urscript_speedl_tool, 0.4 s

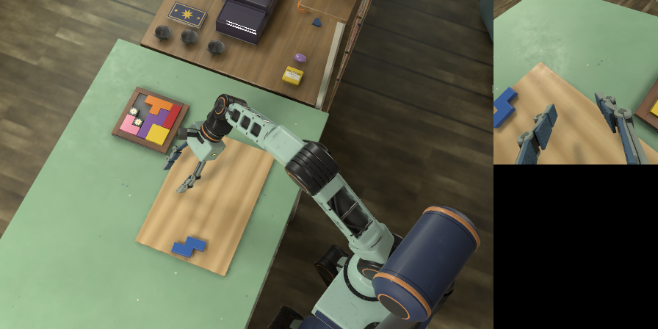R -127 1719 778, -52 79 -32, -54 -1 84, 71. Base. Camera 2660, 4 90 43, 100 -4 0

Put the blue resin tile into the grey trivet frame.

speedl(in_tool([0.039, -0.214, 0.049, 0.45, 0.00, -0.58]), a=5)
rq_move(124)
set_base([0.000, 0.000, 0.000])
